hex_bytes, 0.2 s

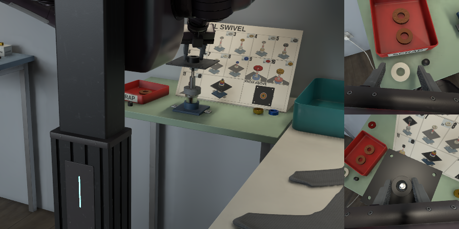R 81 369 1730, -5 85 52, 100 -1 10, 42. L -196 510 1786, 39 85 35, 67 0 -75, 66. Base. Camera 560, 1 32 95, 100 -3 0

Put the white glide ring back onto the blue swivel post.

800800800800800800B58800800800800800800659800800800
